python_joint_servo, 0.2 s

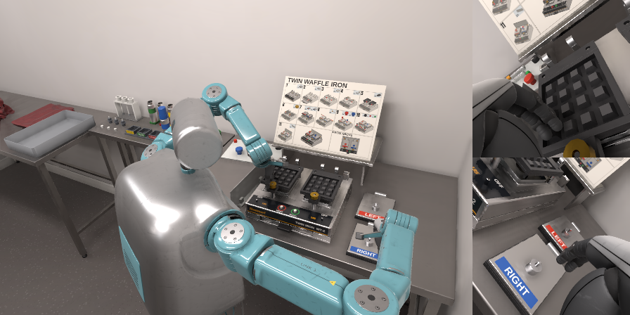R joints 111 78 -106 108 99 -49 -14, 488 -342 113, 0 0 -100, 77 64 0, 96, tips 15 -24 117, 21 117 118, 4 117 118. L joints 123 15 -109 120 85 -99 147, 420 95 148, 0 0 -100, -69 -73 0, 43, tips 14 -15 124, 24 -73 126, 6 -73 125. Torso joints 282. Base. Camera -189 -718 909, 43 73 -54, 83 -55 -9
right.servo_j([1.931, 1.361, -1.858, 1.877, 1.733, -0.849, -0.247])
right.gripper.move(0.096)
right.move_thumb(0.015, -0.024, 0.117)
right.move_index(0.021, 0.117, 0.118)
right.move_middle(0.004, 0.117, 0.118)
left.servo_j([2.154, 0.265, -1.902, 2.099, 1.489, -1.728, 2.564])
left.gripper.move(0.043)
left.move_thumb(0.014, -0.015, 0.124)
left.move_index(0.024, -0.073, 0.126)
left.move_middle(0.006, -0.073, 0.125)
torso.move(0.282)
base.move(0.000, 0.000, 0.000)

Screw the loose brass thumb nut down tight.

right.servo_j([1.932, 1.363, -1.858, 1.878, 1.733, -0.849, -0.248])
right.move_thumb(0.014, -0.023, 0.117)
right.move_middle(0.004, 0.118, 0.119)
left.servo_j([2.160, 0.307, -1.913, 2.112, 1.472, -1.724, 2.536])
left.gripper.move(0.034)
left.move_thumb(0.013, -0.024, 0.124)
